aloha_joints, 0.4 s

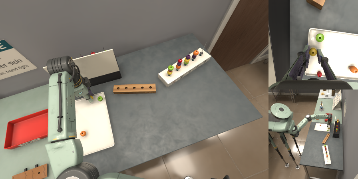R joints -68 97 82 76 -95 -99 77, 751 297 896, 0 0 -100, -100 -7 0, 23. Torso joints 617. Base. Camera 382 125 1486, 48 -8 -88, -34 -94 -10
[-1.179, 1.687, 1.435, 1.319, -1.650, -1.731, 1.345, 0.19, 0.617, 0.000, 0.000, 0.000]

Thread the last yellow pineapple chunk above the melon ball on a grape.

[-1.139, 1.783, 1.376, 1.305, -1.730, -1.811, 1.287, 0.17, 0.618, 0.000, 0.000, 0.000]
